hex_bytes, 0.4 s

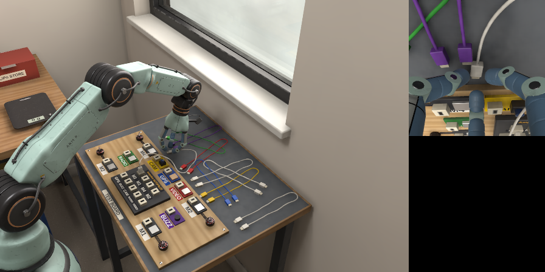R -126 905 1106, -28 95 -16, 1 -16 -99, 21, tips 0 -18 147, 17 10 147, -16 9 147. Base. Camera 934, 0 61 79, 100 0 0

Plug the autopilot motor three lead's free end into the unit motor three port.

7F77F38697AE6B88E6D98800800800800800800800800800800800800
